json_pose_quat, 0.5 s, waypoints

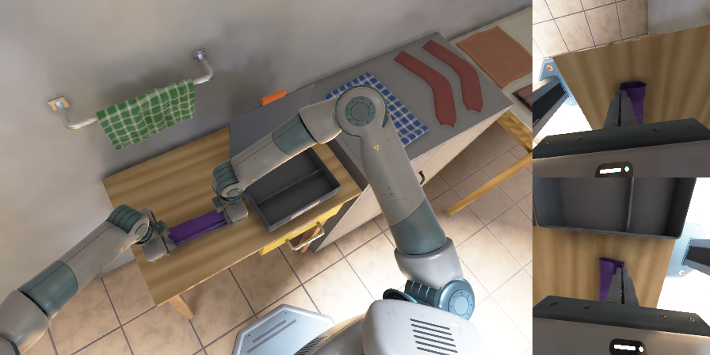R 539 18 37, 0 0 -100, -100 4 0, 2. L 547 208 37, -1 -22 -97, 100 -4 0, 2. Base. Camera 200 199 1054, 35 -31 -89, -51 -85 9
{"right": {"position": [0.539, 0.018, 0.037], "rotation": [0.001, -0.693, 0.721, 0.002], "gripper": 0.002}, "left": {"position": [0.547, 0.208, 0.037], "rotation": [0.078, 0.718, 0.687, -0.082], "gripper": 0.002}, "base": [0.000, 0.000, 0.000]}

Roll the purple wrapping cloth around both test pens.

{"right": {"position": [0.538, 0.018, 0.037], "rotation": [-0.001, -0.693, 0.721, -0.001], "gripper": 0.014}, "left": {"position": [0.546, 0.208, 0.036], "rotation": [0.078, 0.719, 0.686, -0.084], "gripper": 0.014}}
